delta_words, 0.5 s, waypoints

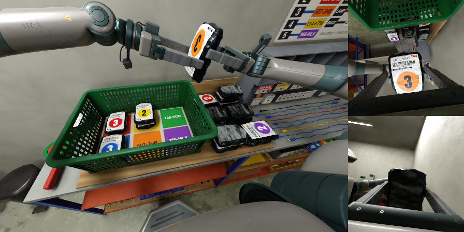R 93 117 420, -93 -32 -18, -19 0 98, 120. L 59 139 412, 93 33 18, -19 1 98, 128. Base. Head -18 46. Camera 594, 0 72 69, 100 0 0

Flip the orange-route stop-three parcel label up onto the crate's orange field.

R up 2 near 1 tipaway 0 close 10 L right 34 down 12 away 6 tipaway 0 B500500500 E501500
